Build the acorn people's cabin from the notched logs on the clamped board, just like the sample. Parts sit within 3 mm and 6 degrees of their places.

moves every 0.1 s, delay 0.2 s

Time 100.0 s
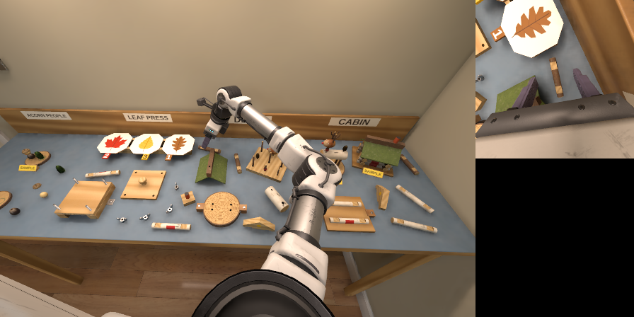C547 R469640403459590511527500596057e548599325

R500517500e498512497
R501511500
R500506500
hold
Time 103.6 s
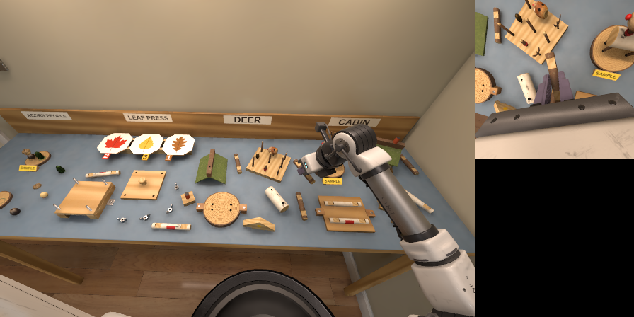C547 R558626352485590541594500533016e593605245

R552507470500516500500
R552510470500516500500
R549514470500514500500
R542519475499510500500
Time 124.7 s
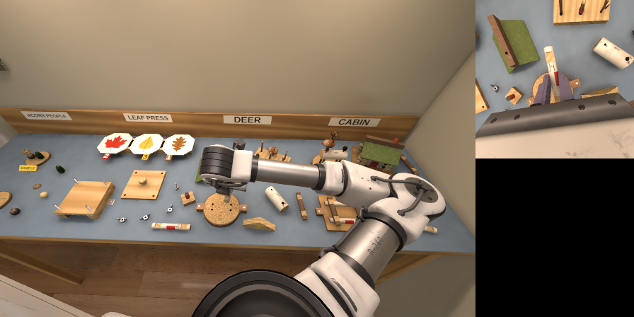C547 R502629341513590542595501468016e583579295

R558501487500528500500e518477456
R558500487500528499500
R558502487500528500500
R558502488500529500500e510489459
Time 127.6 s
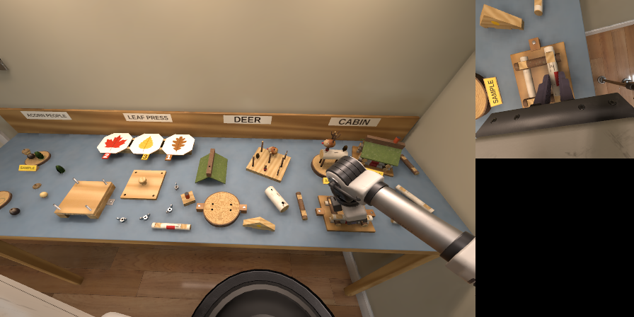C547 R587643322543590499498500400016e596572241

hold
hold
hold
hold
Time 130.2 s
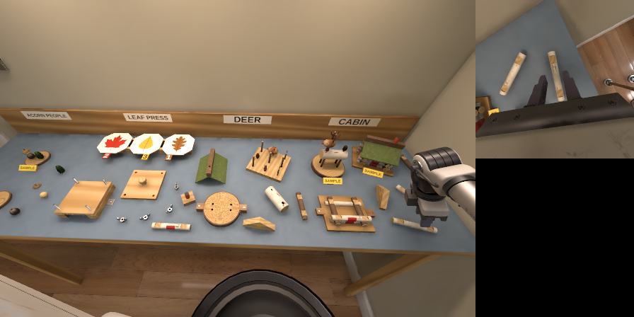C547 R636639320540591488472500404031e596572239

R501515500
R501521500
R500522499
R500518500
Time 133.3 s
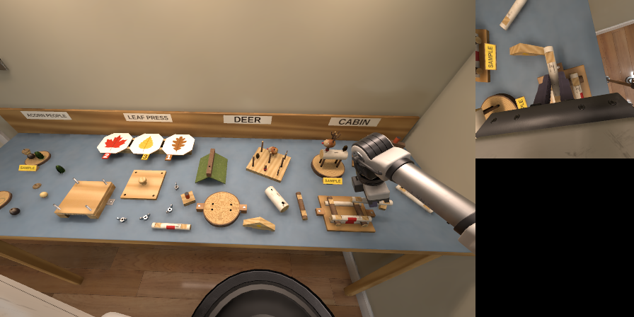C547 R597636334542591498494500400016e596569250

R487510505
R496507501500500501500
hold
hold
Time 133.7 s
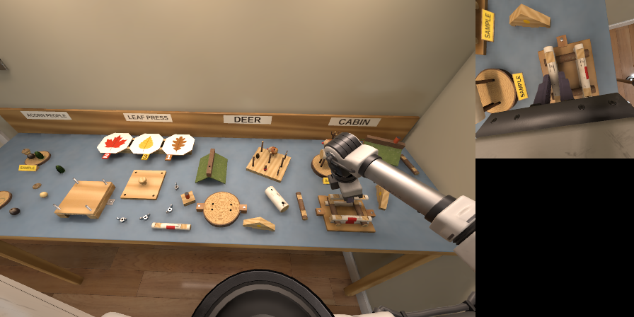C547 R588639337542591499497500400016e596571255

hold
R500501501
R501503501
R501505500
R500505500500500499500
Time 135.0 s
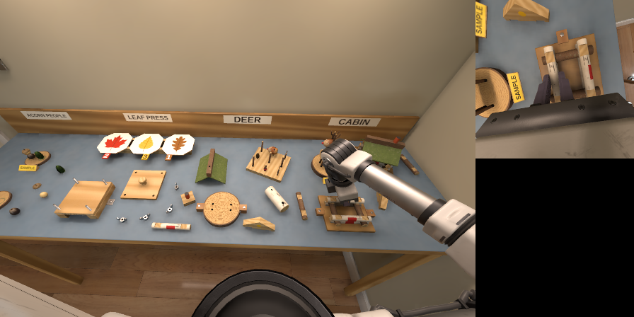C547 R588644337542591499497500400016e596574256

hold
hold
hold
hold
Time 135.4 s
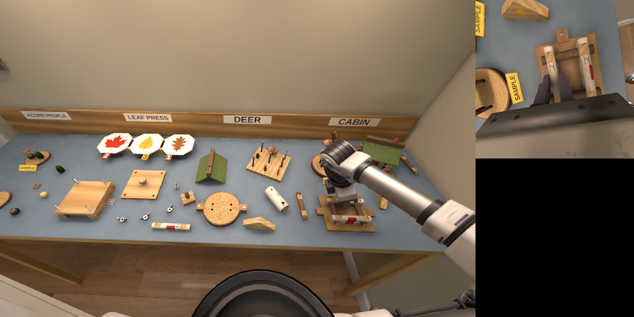C547 R588644337542591499497500400026e596574256

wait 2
R500494500
R500487500500499500500
R500474501500497500500
R500463502499494500500
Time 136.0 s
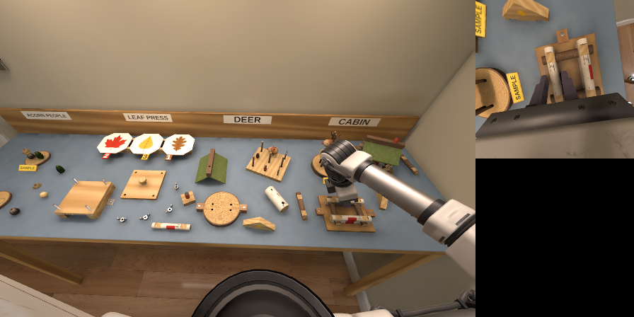C547 R588643337542591499498500400026e596573256

R499453507499486500500
R499449513499478500500e498478490
R498450521499473500500
R497454528499472500500
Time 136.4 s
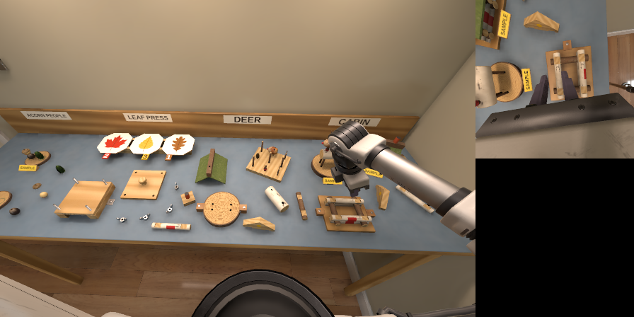C547 R587624340542591506517499401026e595564253

R497459537498471500500
R496465543498471500500
R496473549499471499500
R495480552500471499500
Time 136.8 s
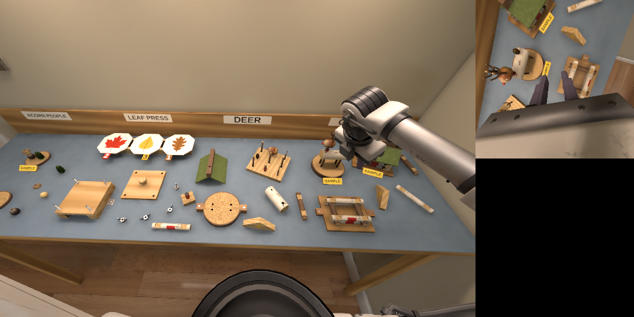C547 R586609352537591519550497414026e594558255

R495486554499471499500
R495491555499471499500
R496496556500471498500
R496499554500472498500
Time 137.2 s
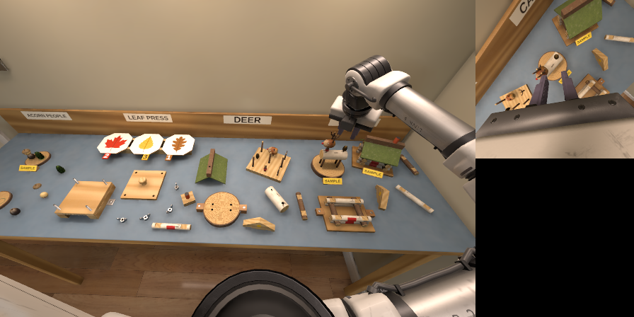C547 R584601374527591530581495441026e592557267

R496502548500478499500
R496505540500485499500
R497508527501492499500
R499509514
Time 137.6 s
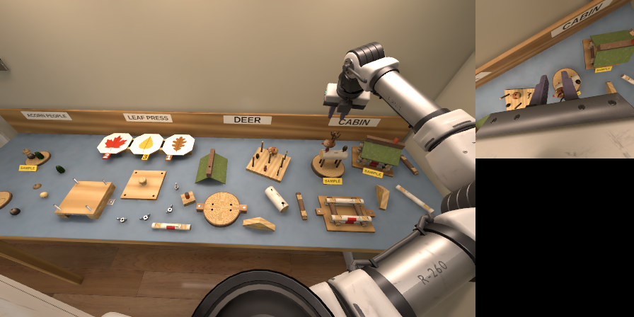C547 R582600395516591537596494473026e587560283

R501506505500499500500
hold
hold
hold
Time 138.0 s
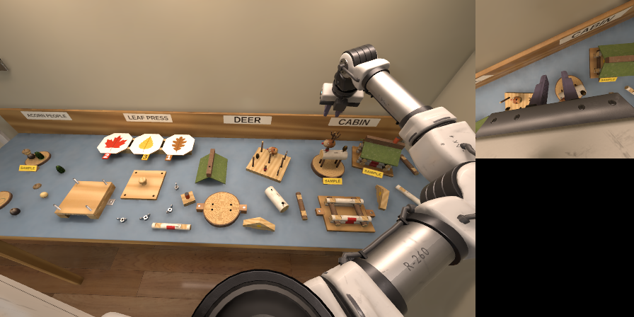C547 R582603400515591538597493478026e585563289

B500498499
B499494498
B498488496
B497482493
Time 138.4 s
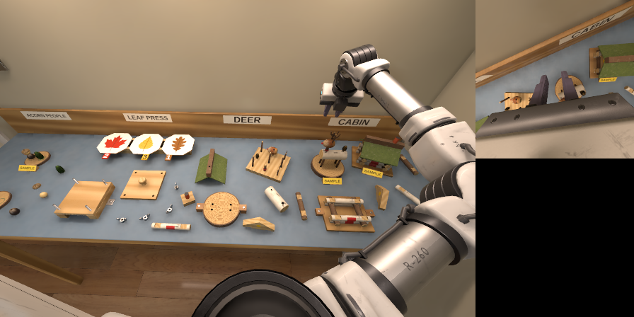C547 R582603400515591538597493478026e585563289

B497475491
B496470489
B496465488
R500500500 B495462486
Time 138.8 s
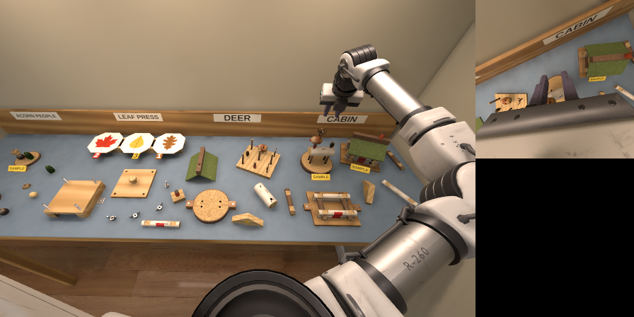C547 R582603400515591538597493478026e585563289

B495459485
B494458484
B494457484
B494457485
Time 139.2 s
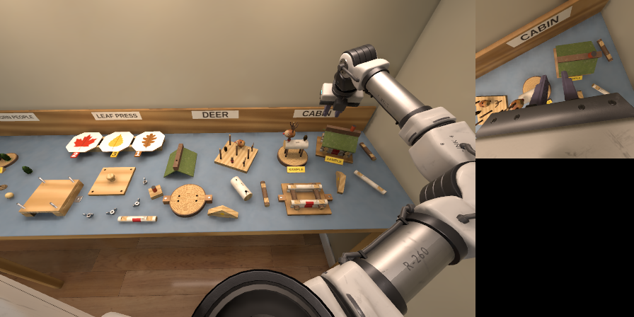C547 R582603400515591538597493478026e582563291

B494458485
B495461486
B495464487
B496468488
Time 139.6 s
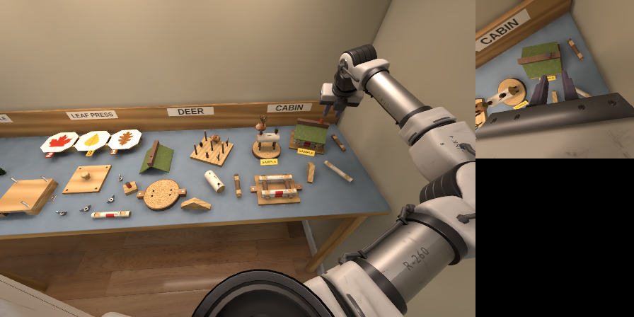C547 R581603400515591538597494478026e582563291

B496473490
B497478492
B498484494
B499491497
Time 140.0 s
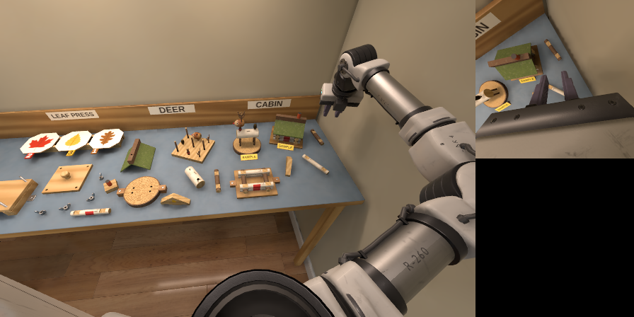C547 R581603400515591539597494478026e583563290

hold
hold
hold
hold
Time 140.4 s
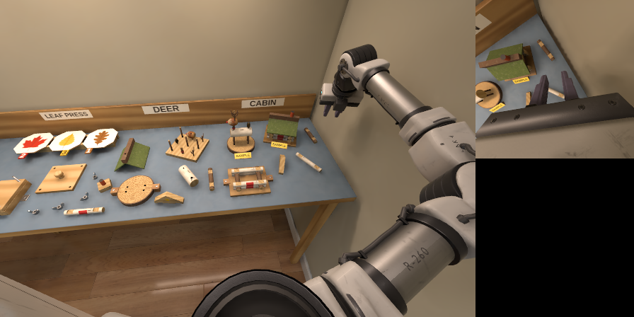C547 R582603400515591539597494478026e585563289

hold
hold
hold
R500500505
R500501512500499500500
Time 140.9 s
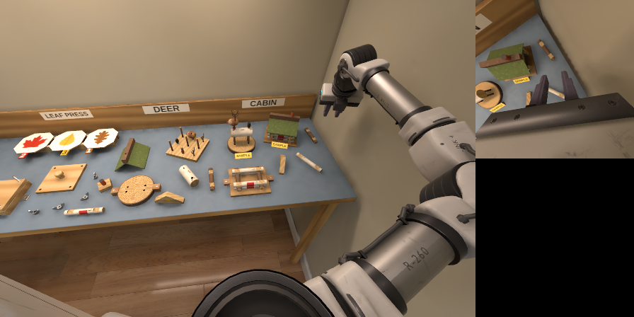C547 R581603400515591538597493478026e585563289

R499504523500495500500
R500508533500491500500
R499516540500487499500
R499525541500485499500
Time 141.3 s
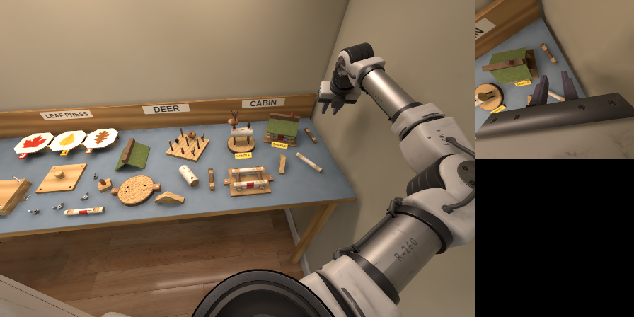C547 R581604407513591539598494482026e582564294

R500534536500485499500
R501542528500485499500
R500547519501484498500
R500548512501485499500
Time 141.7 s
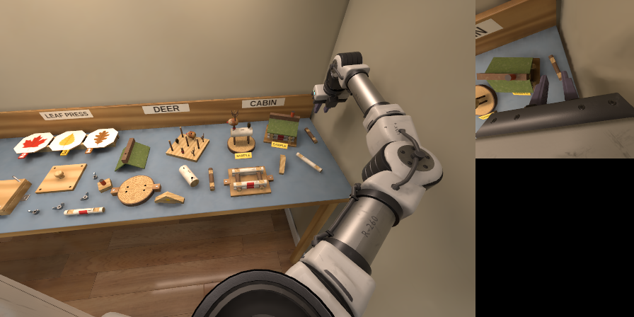C547 R581617424504591540600493506026e570573311

R501544506501489499500
R500536503501494499500
R500525501500497499500
R500515500500499500500
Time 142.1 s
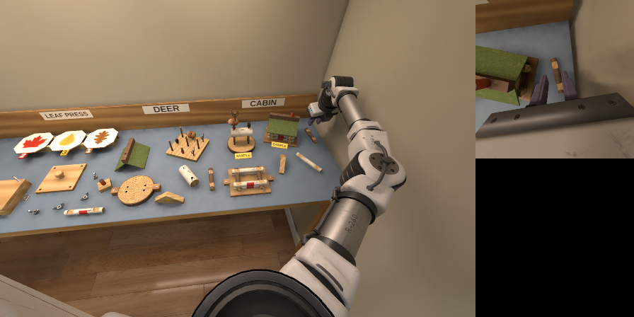C547 R581634427499591541597491521026e567581314

R500507500
hold
hold
hold
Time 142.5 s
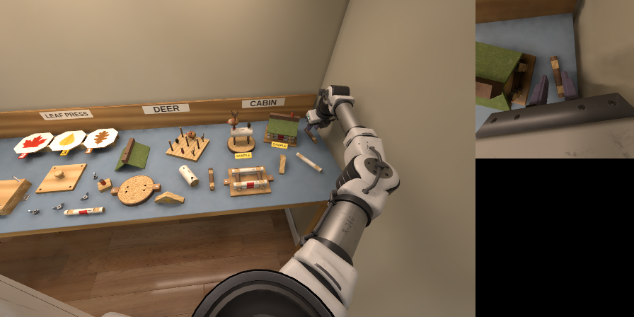C547 R581639427499591542597491523026e567585314

hold
R503507500
R505514500500499500500
R504519500
R502519500
R500517500
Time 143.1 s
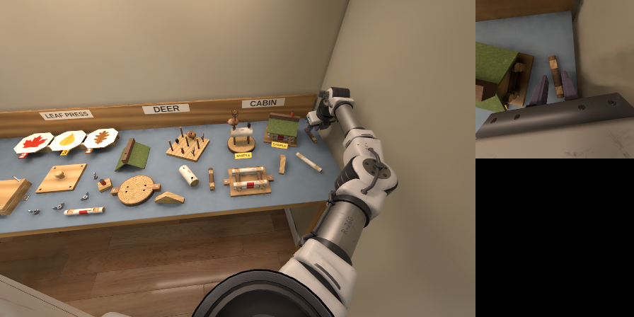C547 R582642427498591542597491523026e566586314

R500511500
R500506500
hold
hold
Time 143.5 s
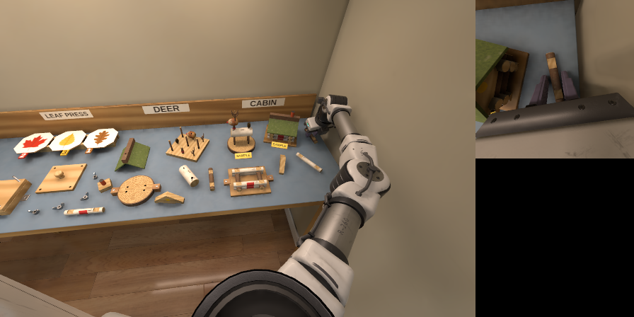C547 R582648427498591542597491524026e565589315

R500500500500500500483
hold
hold
hold
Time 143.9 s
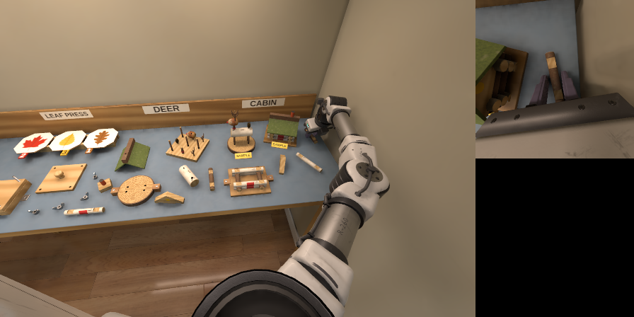C547 R582649427498591542597491524021e565589315

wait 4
R500493500
R500485500
R498473498
R494465494
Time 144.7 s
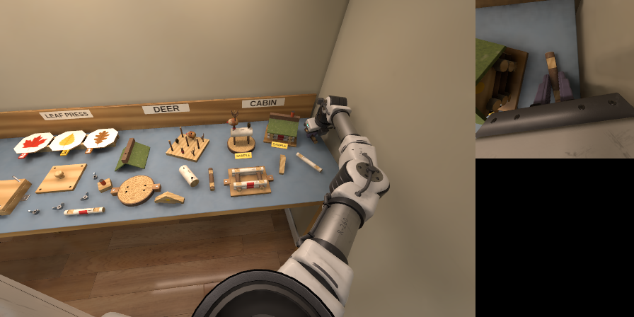C547 R582647427498591542597491523016e566588314

R486465484500501500500
R479472472
R474481461500502501500
R473486453499502501500
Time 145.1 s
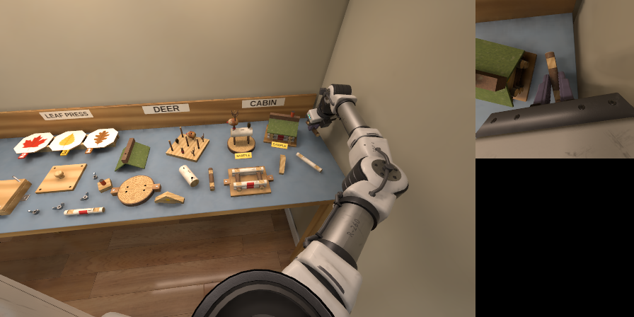C547 R580636424499591542597491523016e571583310

R472491449499502501500
R472494449499502500500e524496459
R469497451500503500500e518499465
R464498454e513497471
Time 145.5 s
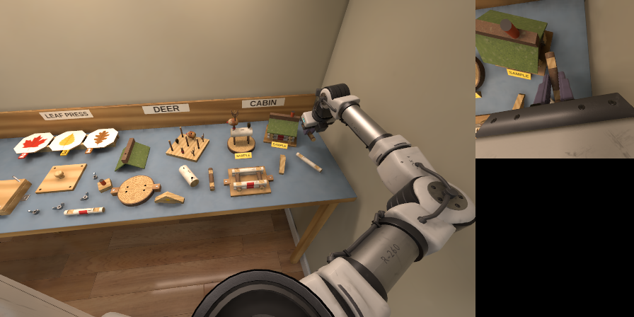C547 R568629404500591542598491520016e586578289

R459499459499502501500
R454500464499502501500
R450500469499503501500
R447502472
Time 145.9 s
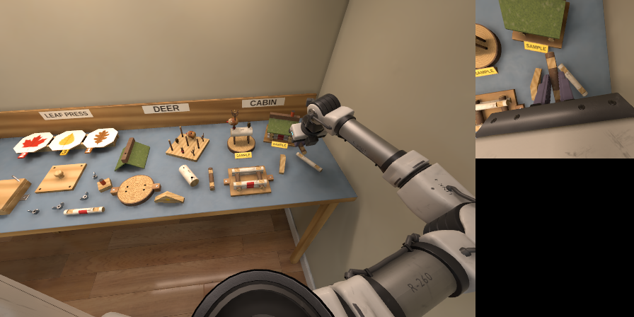C547 R553627385502591542598491516016e591576279

R447504474500502500500
R449506475500502500500
R456509475500502500500
R465511477
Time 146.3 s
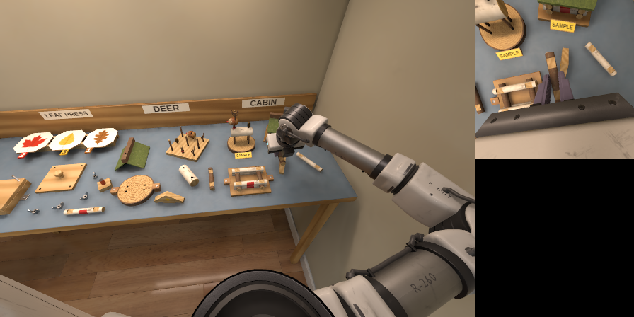C547 R531628373503591542599491513016e589574282

R478513484
R490513492
R497508497
R499503499
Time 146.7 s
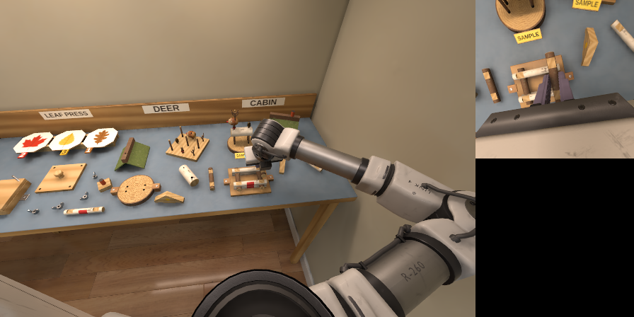C547 R519633365504591542599491511016e588576285

hold
hold
R501501500
R501503500
R502504499
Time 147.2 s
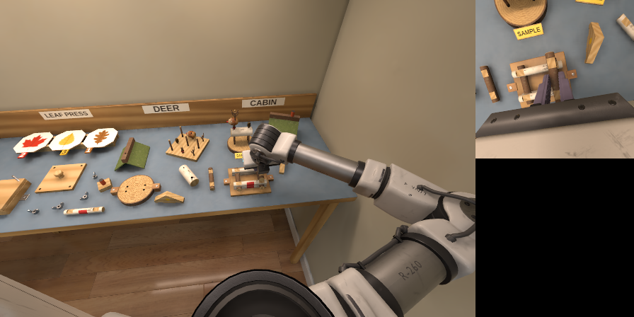C547 R519634364503591542599491511016e588576285

R502505499
R502505499
R501505499
R501505499
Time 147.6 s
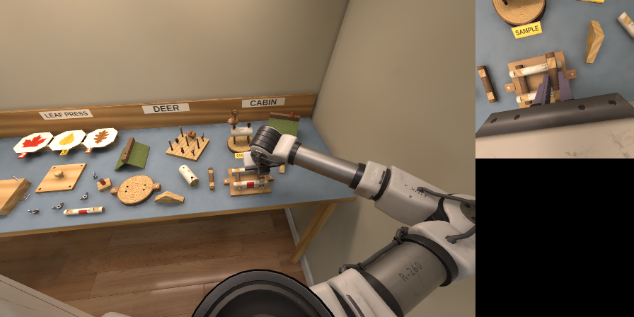C547 R519636364503591542599491511016e588577284

R501506499
R501506500
R501505500
R500505500
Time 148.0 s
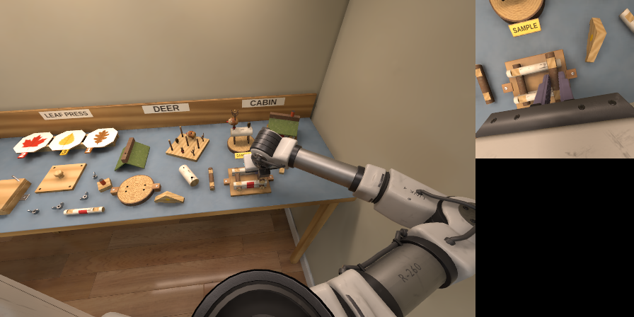C547 R520639364503591542599491511016e589579284

R500505500
R500505500
R500505500
R500504500499500500510
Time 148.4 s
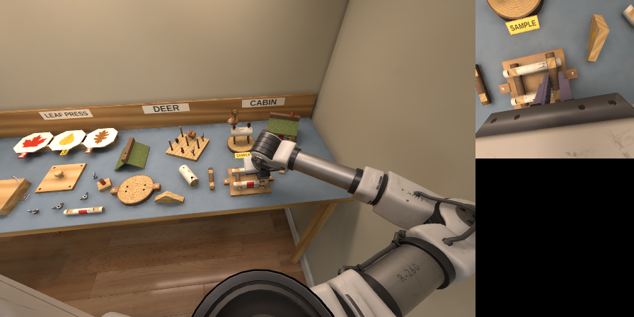C547 R520641364503591542599491511016e589580284

hold
R500501500500500500500
hold
hold
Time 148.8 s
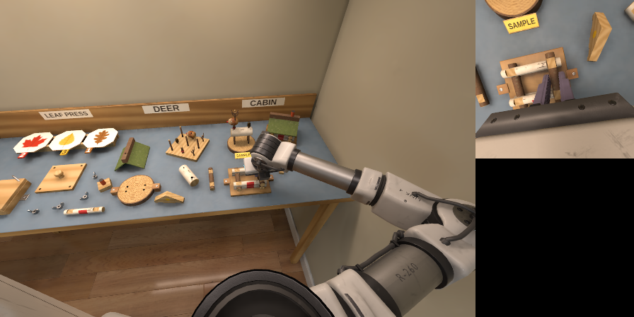C547 R520642364503591541599491511026e589580284

hold
R500494500
R499487500
R494482500
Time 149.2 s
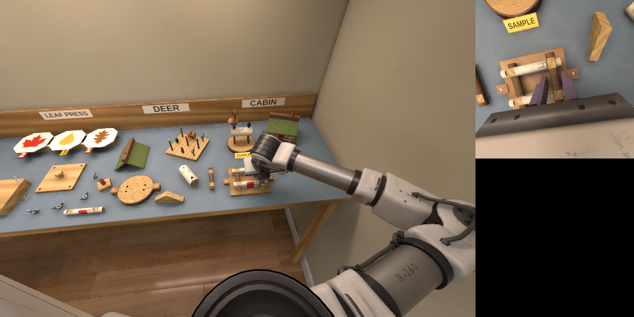C547 R520641364503591541599491511026e589580284

R486481500500500501505
R472485500499499502500
R458489500499498502500
R449495501499498502500
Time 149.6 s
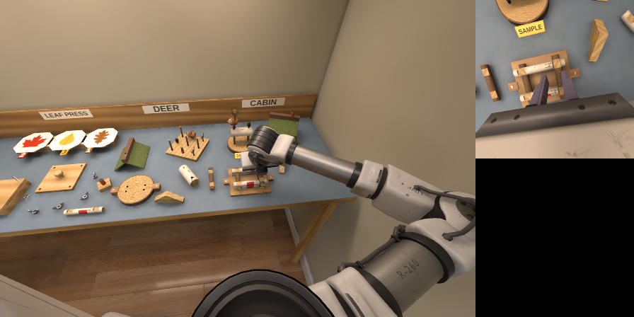C547 R514634364502591541599493512026e587577288

R445498501499498503500
R444501500499498504500
R445504500499498504500
R452508500
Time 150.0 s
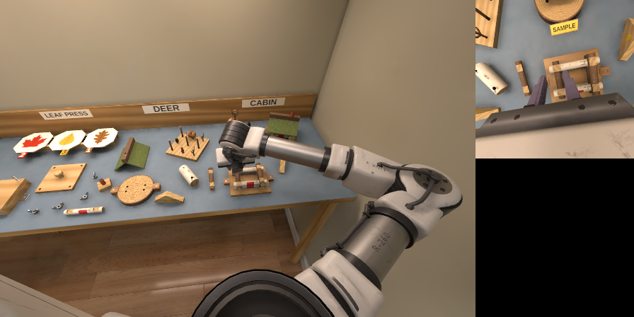C547 R492633364497592540599497515031e576577304

R462511500500499502500
R476512500
R488511500
R496507500
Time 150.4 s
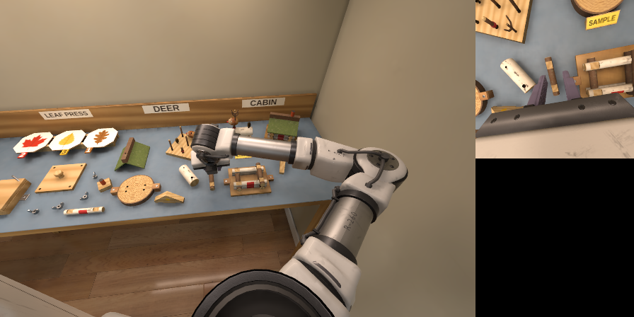C547 R476637364494592539599500516031e566580315

hold
hold
hold
R502507500
R502515500500499500500
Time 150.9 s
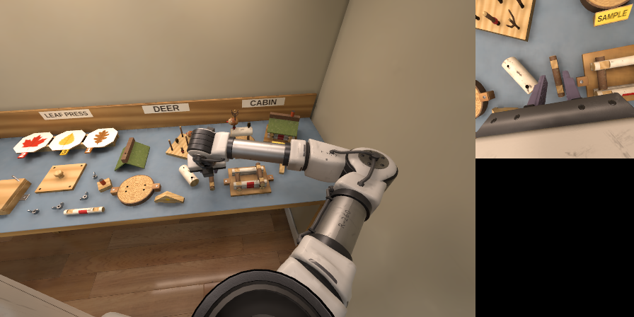C547 R475639364494592539599500516031e565581315

R502521500
R500521500
R500517500
R500512500
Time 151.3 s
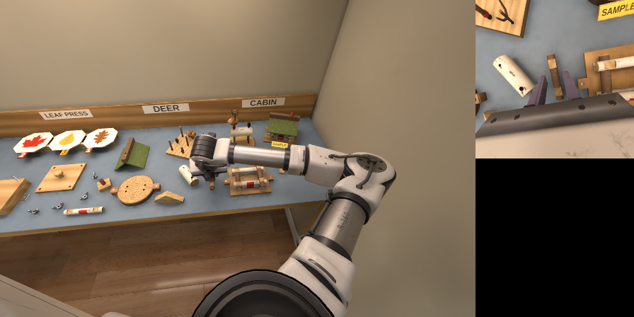C547 R476645364493592539599500517031e566584315

R500506500
hold
hold
R500500500500500500478
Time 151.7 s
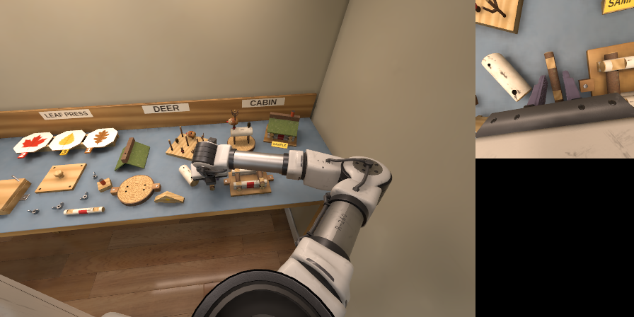C547 R476649364493592539599500517031e565587315

hold
hold
hold
hold
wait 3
